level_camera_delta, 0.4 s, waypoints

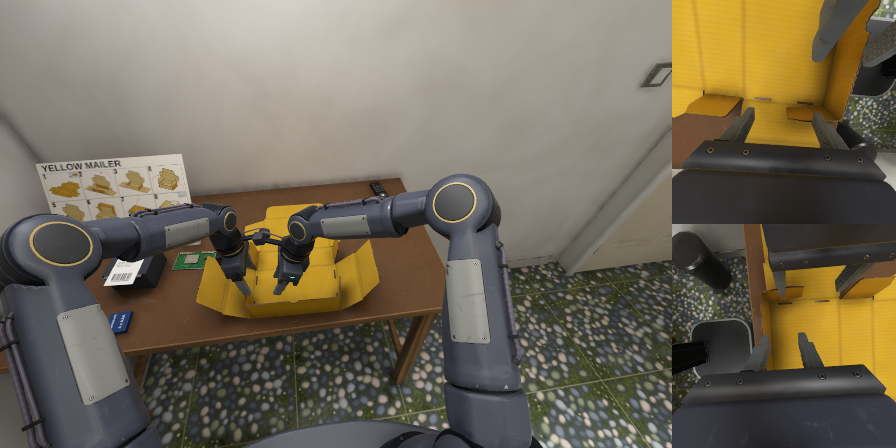R -150 652 436, -41 91 -5, -13 -1 99, 40. L -243 681 474, 10 99 0, 13 -1 -99, 83. Base. Camera 766, 0 71 71, 100 0 0

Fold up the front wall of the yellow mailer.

R485539459499500507484 L499510496501500500501 B500500500
